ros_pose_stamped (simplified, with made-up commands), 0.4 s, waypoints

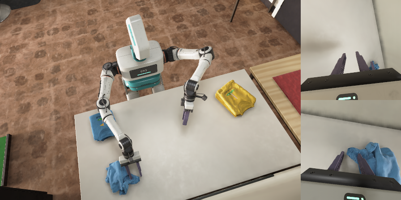R 794 -235 26, 61 0 -79, 1 -100 0, 55. L 585 157 201, 40 -23 -89, 84 -29 45, 40. Base. Camera 1013 -99 1344, -49 7 -87, 26 96 -7
right_pose: {position: {x: 0.7937, y: -0.2352, z: 0.0257}, orientation: {x: 0.946, y: 0.007, z: 0.324, w: 0.000}}
right_gripper: {position: 0.0550}
left_pose: {position: {x: 0.5854, y: 0.1574, z: 0.2014}, orientation: {x: 0.796, y: 0.557, z: 0.099, w: 0.214}}
left_gripper: {position: 0.0402}
base: {forward: 0.0000, left: 0.0000, turn_left: 0.000}

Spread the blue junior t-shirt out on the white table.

right_pose: {position: {x: 0.7978, y: -0.2344, z: 0.0230}, orientation: {x: 0.946, y: 0.006, z: 0.325, w: -0.001}}
left_pose: {position: {x: 0.5856, y: 0.1573, z: 0.2013}, orientation: {x: 0.795, y: 0.557, z: 0.099, w: 0.219}}
